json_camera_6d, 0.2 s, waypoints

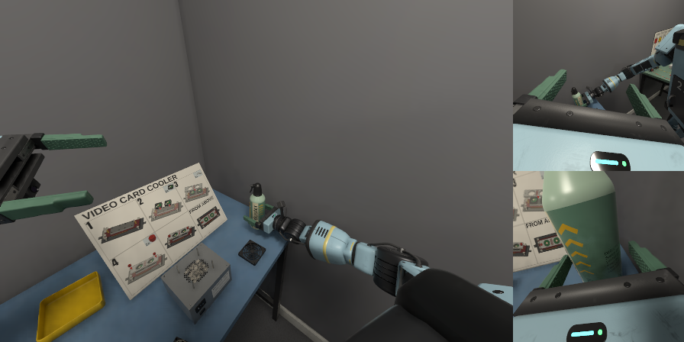R -8 183 778, -76 -22 61, 64 -37 67, 104. L -256 -7 260, 91 -13 38, 35 73 -58, 110. Base. Camera 603, 0 -88 -48
{"right": {"position": [-0.008, 0.183, 0.778], "rotation": [-0.080, -0.902, -0.425, 0.645, -0.372, 0.668], "gripper": 0.104}, "left": {"position": [-0.256, -0.007, 0.260], "rotation": [0.204, -0.667, -0.717, 0.350, 0.733, -0.583], "gripper": 0.110}, "base": [0.000, 0.000, 0.000]}

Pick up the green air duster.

{"right": {"position": [-0.009, 0.183, 0.779], "rotation": [-0.082, -0.902, -0.423, 0.646, -0.371, 0.667], "gripper": 0.104}, "left": {"position": [-0.256, -0.008, 0.260], "rotation": [0.204, -0.667, -0.717, 0.350, 0.733, -0.583], "gripper": 0.110}, "base": [0.000, 0.000, 0.000]}
